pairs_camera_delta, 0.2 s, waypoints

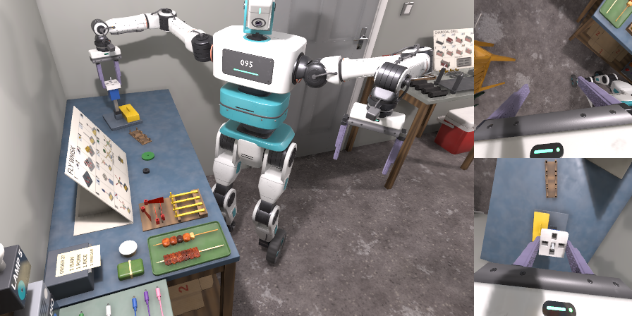R -603 -357 1519, -4 80 60, -82 31 -47, 64. L 359 10 917, -5 80 60, -89 -30 33, 128. Base. Camera 871, 5 -79 -60

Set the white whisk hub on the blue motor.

R: position x=+0 y=+3 z=+2 grip=-10 | L: position x=+0 y=+0 z=+0
